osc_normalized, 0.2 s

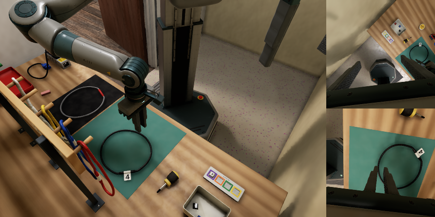R 494 -365 82, 0 -2 -100, 56 -83 2, 18. L 695 -54 480, 0 0 -100, 0 -100 0, 128. Camera 960 -403 724, -62 17 -76, 28 96 -1

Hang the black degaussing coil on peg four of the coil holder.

[-0.012, 0.006, -0.102, 0.007, 0.008, 0.000, 0.72, 0.000, 0.000, 0.000, 0.000, 0.000, 0.000, -1.00]
